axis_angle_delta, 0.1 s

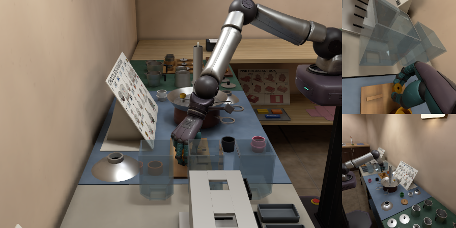R 598 342 53, 0 0 -100, 62 78 0, 18, tips 15 30 125, 24 63 125, 6 64 126, -10 41 57, -21 41 52. Base. Camera 658 1361 642, 0 -92 -39, -100 1 -1

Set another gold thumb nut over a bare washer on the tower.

position: -2.0 -2.0 5.1; rotation: -0.01 0.02 -1.00 3.5; gripper: 0.3; thumb: 0.1 1.3 -0.3; index: -0.1 -0.6 -0.2; middle: 0.0 -0.6 -0.2; ring: 0.0 0.1 -0.1; little: 0.0 0.0 0.0
base: 0.0 0.0 0.0
